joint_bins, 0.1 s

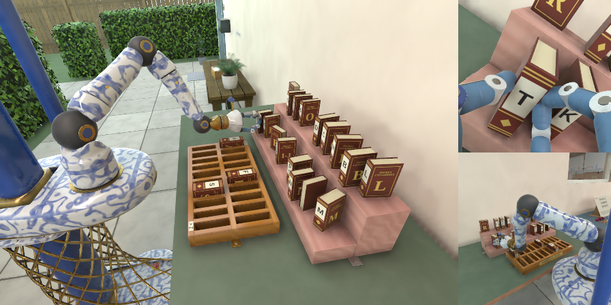R joints -55 58 -31 113 19 -60 111, 657 256 979, 96 24 -15, 24 -97 -1, 20, tips 0 -26 146, 6 12 141, -7 12 141. Torso joints 580. Base. Camera 430 -666 1430, 8 83 -55, 99 -14 -7

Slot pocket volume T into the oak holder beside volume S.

124 121 127 139 128 124 128 9 128 128 128 129 128 129 128 128 128 128 128 128 128
